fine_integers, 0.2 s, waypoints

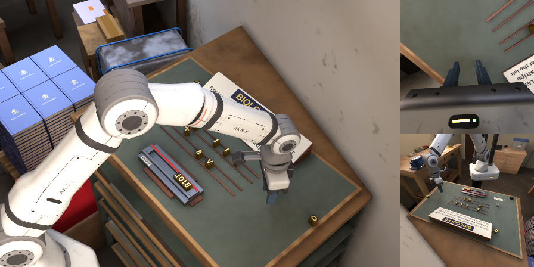R 470 -420 89, 1 1 -100, 84 54 1, 32. Camera -234 -567 1092, 60 29 -75, 44 -90 0
47035,-41962,8871,15061,27542,115,3202

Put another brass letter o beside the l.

47775,-48046,8638,11072,29356,-61,3202
